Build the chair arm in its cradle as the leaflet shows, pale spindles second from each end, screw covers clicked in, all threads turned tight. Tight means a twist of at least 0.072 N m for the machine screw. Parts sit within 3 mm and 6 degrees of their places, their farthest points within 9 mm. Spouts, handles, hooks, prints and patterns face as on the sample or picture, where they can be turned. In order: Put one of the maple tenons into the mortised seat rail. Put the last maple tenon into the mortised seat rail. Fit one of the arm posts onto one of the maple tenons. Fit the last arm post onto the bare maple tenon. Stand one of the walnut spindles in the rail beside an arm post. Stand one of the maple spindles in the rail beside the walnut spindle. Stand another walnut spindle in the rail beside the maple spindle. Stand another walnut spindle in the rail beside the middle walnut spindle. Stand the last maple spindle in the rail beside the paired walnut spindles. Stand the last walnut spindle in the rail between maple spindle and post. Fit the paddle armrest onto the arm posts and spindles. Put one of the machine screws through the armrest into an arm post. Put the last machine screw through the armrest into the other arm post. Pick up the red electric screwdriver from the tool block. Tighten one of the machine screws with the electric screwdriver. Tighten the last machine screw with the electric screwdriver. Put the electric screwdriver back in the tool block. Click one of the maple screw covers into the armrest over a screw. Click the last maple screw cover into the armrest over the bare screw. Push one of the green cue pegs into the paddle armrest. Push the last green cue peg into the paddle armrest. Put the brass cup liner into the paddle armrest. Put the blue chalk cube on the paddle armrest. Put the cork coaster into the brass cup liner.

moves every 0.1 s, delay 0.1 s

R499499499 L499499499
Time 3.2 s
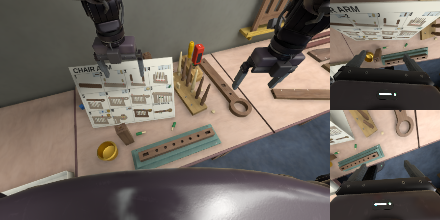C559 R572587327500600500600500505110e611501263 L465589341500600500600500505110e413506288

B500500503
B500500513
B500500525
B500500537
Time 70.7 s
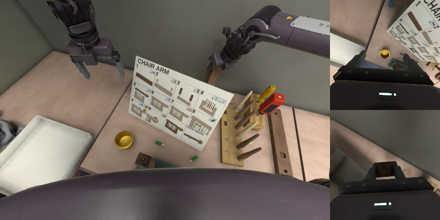C559 R558616380488590542595498531044e609537293 L448590339500600500600500505110e402507281

R491475489501482499500
R491475489501482499500
R491476488501482500500
R491476488501482500500
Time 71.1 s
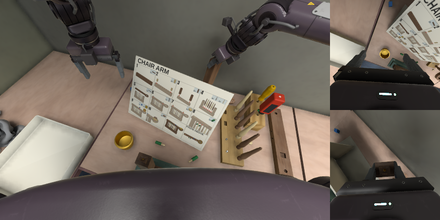C559 R554605376478590538583497556044e612533289 L448589339500600500600500505110e402507281

R491475488501482500500
R491475488501482500500
R491475488501482500500
R491475487501482500500
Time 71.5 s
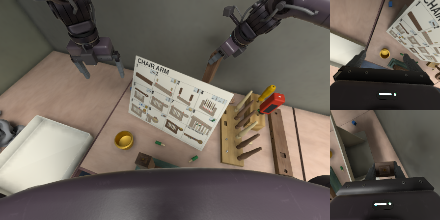C559 R551595371468589532564496577044e614530286 L448589339500600500600500505110e402507281

R491475487501482500500e496488500
R492475487501482500500e494486501
R491475487501482500500
R491475486501482500500
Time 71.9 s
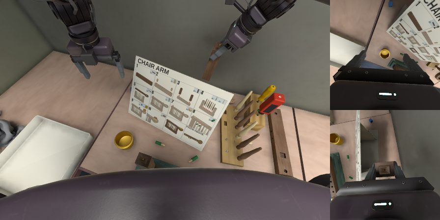C559 R547585366460589523540495592044e613525284 L448590339500600500600500505110e402507281

R491475486501482500500
R491475486501482500500
R491475486501482500500
R491475486501482501500
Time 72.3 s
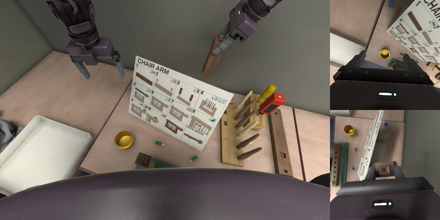C559 R543574360455588512513493599044e611520285 L448590339500600500600500505110e402507281

R491475486501482501500e486481503
R491475485501482501500e483476501
R493478487501484500500e483478501
R494483490501488500500e485482502
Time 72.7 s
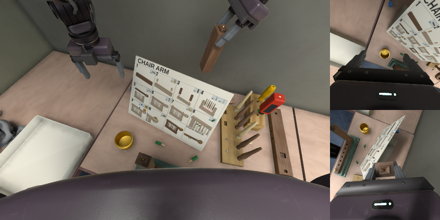C559 R540563354452588500485492599044e606512284 L448589339500600500600500505110e402507281

R496490493500493500500e489488501
hold
hold
hold
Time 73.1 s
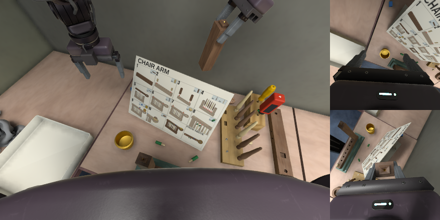C559 R539560352452588496476492597044e603507284 L448590339500600500600500505110e402507281

hold
R500498498
B499499500
B492496500
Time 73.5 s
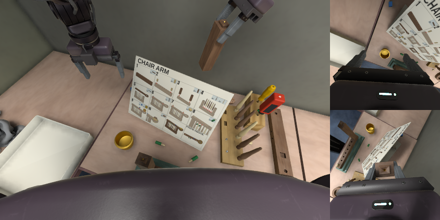C559 R539560352452588496477492597044e603507284 L448589339500600500600500505110e402507281

B481491500
B469486500
B458481500
B450477500
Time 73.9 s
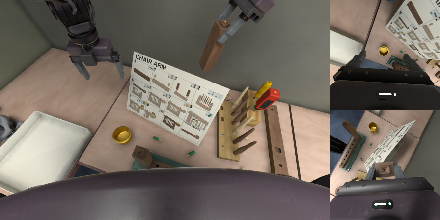C560 R539560351453588495477493597044e603507283 L448590338500600499600500505110e402507280

B446475500
B446475499
B449476499
B456479500
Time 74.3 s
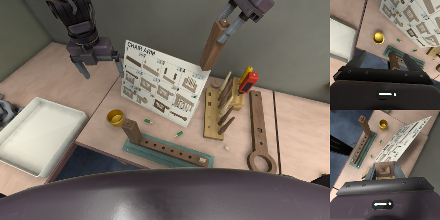C559 R539560353452588496477492597044e601507288 L448589340500600500600500505110e400507285

B464483501
B474488500
B486493500
hold
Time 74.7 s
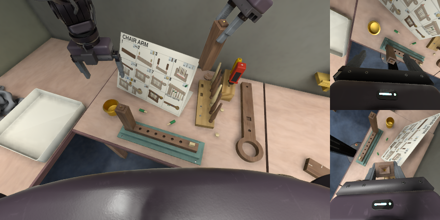C559 R538560353452588496477492597044e601507287 L448589340500600500600500505110e401507284

R497500502
hold
hold
hold
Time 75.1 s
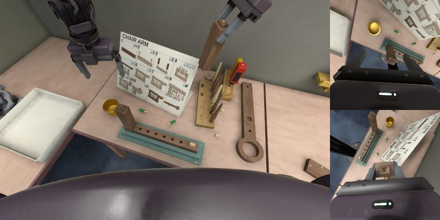C559 R539561353453588495477493597044e602507283 L448590339500600499600500505110e403507280

hold
hold
hold
hold
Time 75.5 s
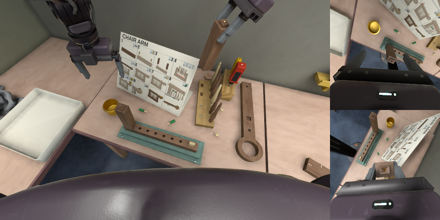C559 R539560353452588496477492597044e602507285 L448589339500600500600500505110e402507282

hold
R495506490500495500500
R491514480500490499500
R488522473500486499500
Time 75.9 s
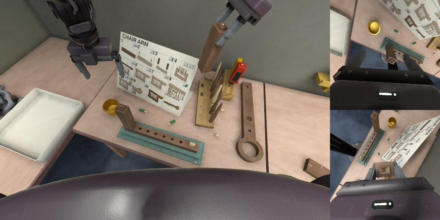C559 R537563350453588493472492596044e603508284 L448590339500600500600500505110e402507281

R486527469499483499500
R486530467499481499500
R487530467499481498500
R487529467499482498500
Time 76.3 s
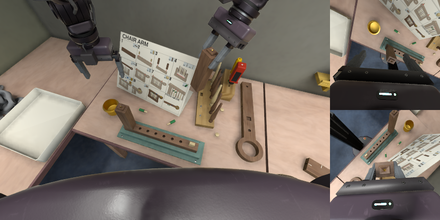C559 R532575337458589481448494585044e604511285 L448589339500600500600500505110e402507281

R488528466499482499500e494502507
R488529465500481499500
R488529466500481498500
R488529467500482498500
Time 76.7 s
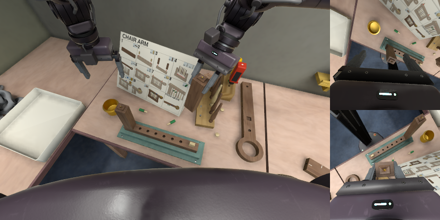C559 R526588323468590469425496567044e603512288 L448589339500600500600500505110e402507281

R488529468500482498500
R488529468500482498500
R489527470500483498500
R491522475500486499500e482501513
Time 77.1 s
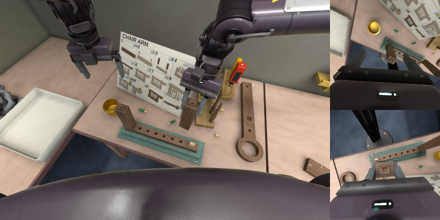C559 R521602309481590462410499543044e597514294 L448589339500600500600500505110e403507281

R494516481500489499500
R498508489
hold
R501498499500500501500
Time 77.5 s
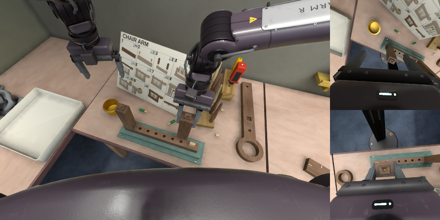C559 R519608302487591460405501531044e592515298 L448589339500600500600500505110e403507281

hold
R500499499
hold
hold
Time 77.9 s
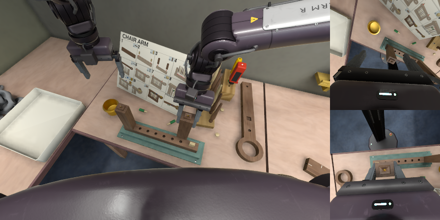C559 R519608302487590459405500531044e592515298 L448589339500600500600500505110e402507281

hold
R511501492
R521504485
R526508482
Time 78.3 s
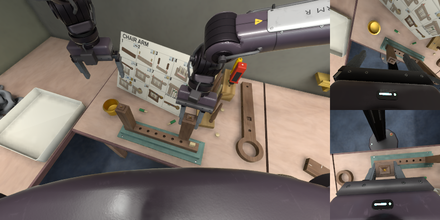C559 R522609300487590460405500531044e594515297 L448590339500600500600500505110e403507281

R525511482501500499500
R515512489
R505512496
R500512500
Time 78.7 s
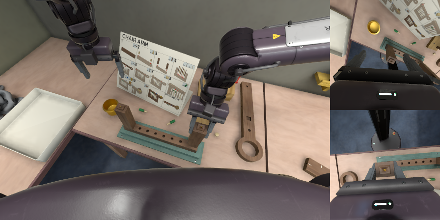C559 R530614295487591460405500531044e601518293 L448589340500600500600500505110e402507282

R499510500
R500506499
hold
hold
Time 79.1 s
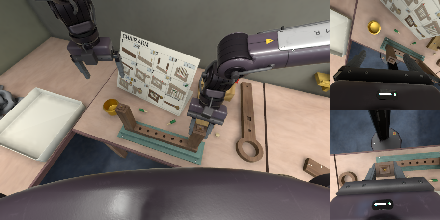C559 R530617295487591460405501531044e601520295 L448590340500600500600500505110e403507282

hold
R500510499500500500500
R500516499
R500517499e500512507
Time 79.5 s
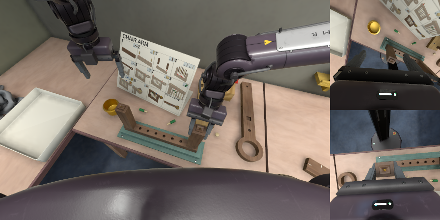C559 R530619296487591460405501531044e601520295 L448589340500600500600500505110e403507282

R501516499e500515507
R501512499
hold
R500512499
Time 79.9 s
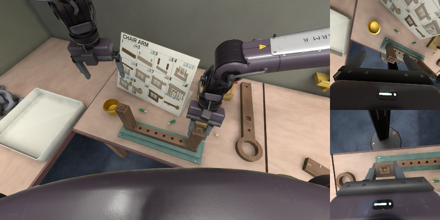C559 R530621296487591460405500531044e601524298 L448590340500600500600500505110e403507283

hold
R500511499
R500505499 L500499500
R500499499
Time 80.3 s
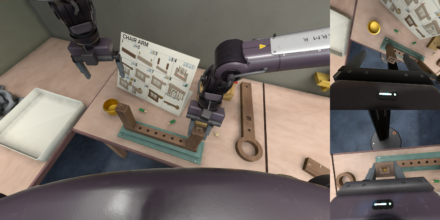C559 R530621296487591460405500531044e601524297 L448590340500600500600500505110e403507283

R500498499
hold
hold
hold
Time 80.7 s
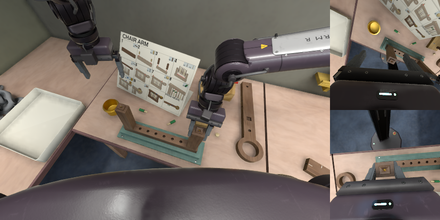C559 R530621295487590459405500531044e602524296 L448590339500600500600500505110e403507281

hold
hold
R500499499500500500514
hold
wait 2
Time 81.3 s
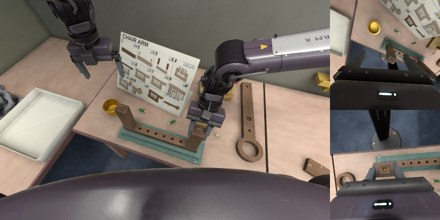C559 R530621295487591460405500531048e602524296 L448590339500600500600500505110e402507281

hold
hold
R501494500 L497500499
R501481501 L488500498e499496495
